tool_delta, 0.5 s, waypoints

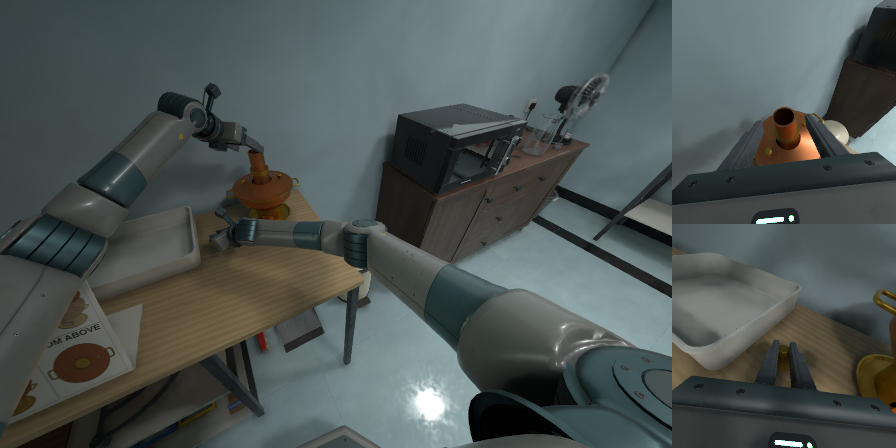R -435 580 604, -73 50 46, 53 0 85, 18. L -287 306 731, 17 62 77, 98 0 -21, 78. Base. Camera 616, 0 66 76, 100 0 0

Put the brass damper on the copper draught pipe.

R573527436500499500482 L539499393500501500550 B500500500
